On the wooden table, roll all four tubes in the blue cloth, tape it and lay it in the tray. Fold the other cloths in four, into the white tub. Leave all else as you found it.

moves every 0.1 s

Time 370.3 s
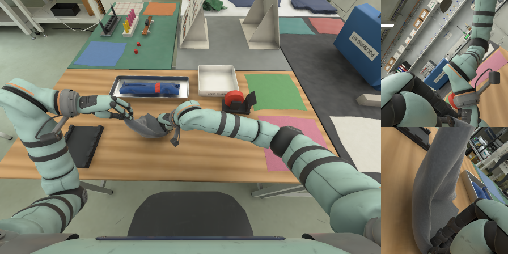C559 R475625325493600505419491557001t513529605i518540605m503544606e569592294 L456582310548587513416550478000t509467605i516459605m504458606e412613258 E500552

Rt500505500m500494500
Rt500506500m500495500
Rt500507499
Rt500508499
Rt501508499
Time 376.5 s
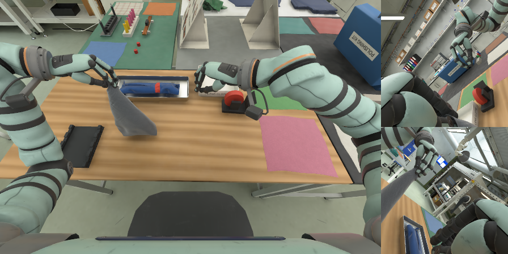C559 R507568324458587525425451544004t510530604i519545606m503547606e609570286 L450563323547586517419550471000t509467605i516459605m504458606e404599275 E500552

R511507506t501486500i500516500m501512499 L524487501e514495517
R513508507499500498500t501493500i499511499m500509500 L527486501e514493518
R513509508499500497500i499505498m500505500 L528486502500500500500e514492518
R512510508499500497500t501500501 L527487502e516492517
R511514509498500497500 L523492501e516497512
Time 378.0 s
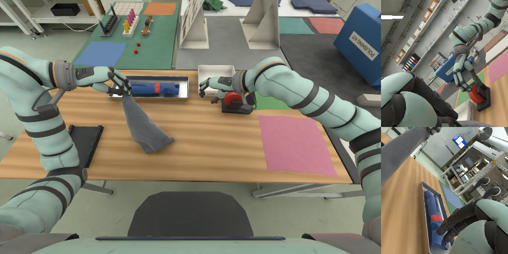C559 R515592337474595515417470548030t512518604i517560605m503561605e608573285 L454572324547586517419550471000t509467605i516459605m504458606e410606271 E500552

R497505503499500498500 L475515497
R498505502499500498500 L475515496e494505485
R498504501499500498500 L475516496
R498503501 L477517496500499501500
R498504501 L478518496499498502500
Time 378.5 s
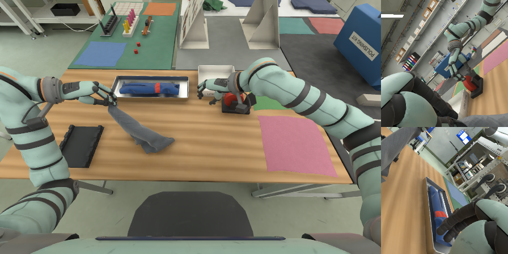C559 R514595339477596513417474548030t512518604i517560605m503561605e606574287 L440582323547587517419550470000t509467605i516459605m504458606e406609262 E500552

R498504501 L478519496499498502500
R498503500 L479520496499498502500e499505488
R498503500 L479520496499498503500e501505489
R498503500 L480520496499498503500
R498502500 L479519496499498502500
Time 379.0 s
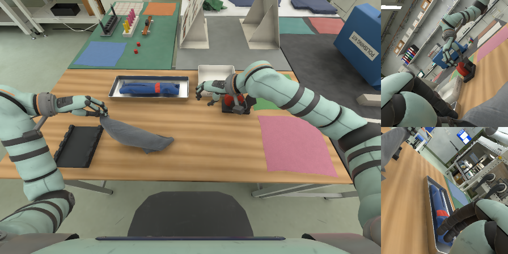C559 R512598339477597513417474548030t512518604i517560605m503561605e604576287 L428594321543589517418546466000t509467605i516459605m504458606e405611254 E500552

R499502500 L479519496500498502500
R499502500 L481518496500498503500
R499502500 L483517496499498503500
R499502500 L486513497e502502497
R499501500 L489509498500499501500
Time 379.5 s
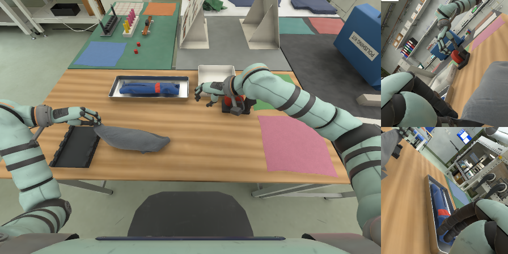C559 R512600340477597513417474548030t512518604i517560605m503561605e603577287 L417604319540590518418543463000t509467605i516459605m504458606e404612249 E500552

L493506499500499501500
R500499499 L496503498
hold
L500499499
hold
hold
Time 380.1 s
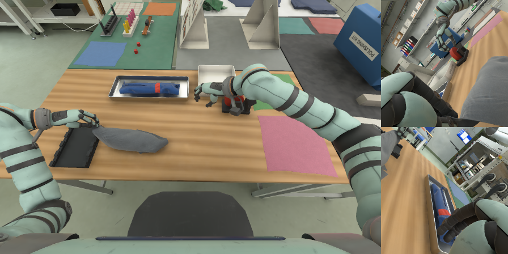C559 R511600340477596513417474548030t512518604i517560605m503561605e603577287 L415607319539590518418543462000t509467605i516459605m504458606e404612248 E500552

R497499498500500499500t500503500i500498500m500498500
R493500498499499499500t501504500 L501498499
R487501497499498499500t500502500
R482503496498497498500t500505499i500497499m500498499
R477504495498496498500t500499500i501500500m500499500
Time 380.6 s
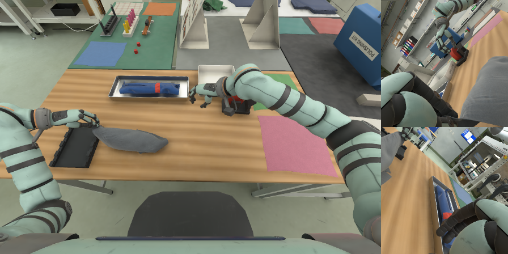C559 R506602339479597510415477547025t513521604i517558605m503559605e599578291 L415607319539590518418543462000t509467605i516459605m504458606e404612248 E500552

R473504494498496498500t500499500
R472504494498495497500i500501501
R473505494498495497500
R473505494498496498500
R473504494498496498500
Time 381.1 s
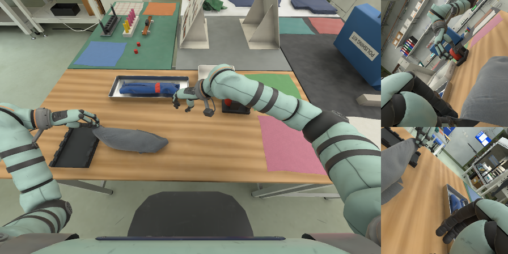C559 R491605336483599504410483540025t512520604i518558606m503558605e586578298 L415607319539590518418543462000t509467605i516459605m504458606e404612248 E500552

R473505494497495498500
R472504494497495498500
R472504494498496497500
R473505494498496497500
R473505494498495498500e470502504
